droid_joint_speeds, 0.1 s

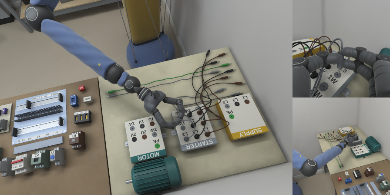R joints 54 44 -77 85 10 -3 153, 1043 -153 137, 82 56 -13, 57 -82 5, 3, tips 0 -13 158, 15 11 160, -15 12 161. Torso joints 810. Camera 1202 -291 846, -40 4 -92, 31 95 -9

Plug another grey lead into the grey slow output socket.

[-0.12, -0.21, 0.06, -0.28, 0.19, 0.13, -0.06, 1.00, 0.000, 0.000, 0.000, 0.000, 0.000, 0.000, 0.000, 0.000, 0.000, -0.001]
